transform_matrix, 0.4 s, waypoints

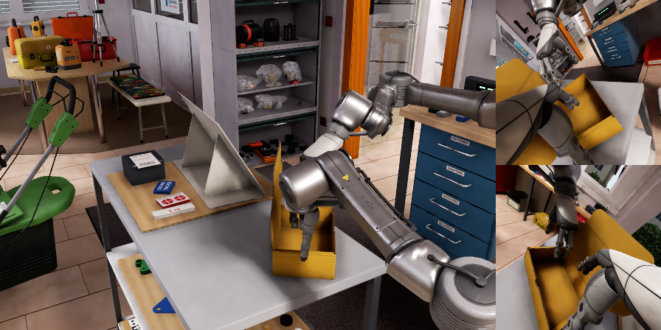R 636 -73 144, 2 3 -100, 80 60 3, 103, tips 9 -9 133, 26 110 135, 7 111 135, -11 43 71. L 662 101 104, 0 -6 -100, -3 100 -6, 103, tips 9 8 134, 26 -111 135, 7 -111 135, -11 -43 71. Base. Camera 664 1046 692, 13 -91 -39, -99 -13 -2
right matrix: -0.604 0.797 0.019 0.636 0.797 0.604 0.031 -0.073 0.013 0.034 -0.999 0.144; gripper: 0.103; thumb: 0.009 -0.009 0.133; index: 0.026 0.110 0.135; middle: 0.007 0.111 0.135; ring: -0.011 0.043 0.071
left matrix: -0.999 -0.032 -0.001 0.662 -0.032 0.998 -0.057 0.101 0.003 -0.057 -0.998 0.104; gripper: 0.103; thumb: 0.009 0.008 0.134; index: 0.026 -0.111 0.135; middle: 0.007 -0.111 0.135; ring: -0.011 -0.043 0.071
base: 0.000 0.000 0.000

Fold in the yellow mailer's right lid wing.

right matrix: -0.499 0.867 -0.016 0.639 0.857 0.496 0.138 -0.108 0.127 0.055 -0.990 0.178; gripper: 0.092; thumb: 0.009 -0.004 0.133; index: 0.026 0.107 0.135; middle: 0.007 0.108 0.135; ring: -0.011 0.043 0.072
left matrix: -0.999 -0.040 0.009 0.657 -0.041 0.998 -0.051 0.084 -0.007 -0.052 -0.999 0.110; gripper: 0.095; thumb: 0.009 0.005 0.134; index: 0.026 -0.107 0.135; middle: 0.007 -0.105 0.135
